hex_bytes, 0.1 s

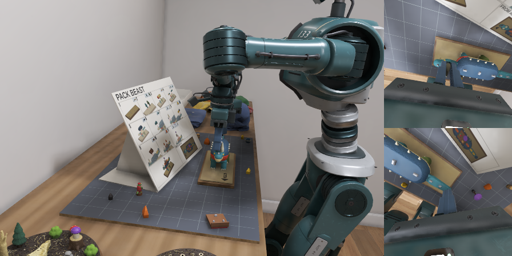R 137 350 1217, 0 100 0, -63 0 78, 0. L 99 340 1013, 0 100 0, 14 0 99, 11. Base. Camera 461, 2 28 96, 100 -7 0

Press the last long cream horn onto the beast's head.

800800800800800800FFF8007FF816800800800FEE800800800
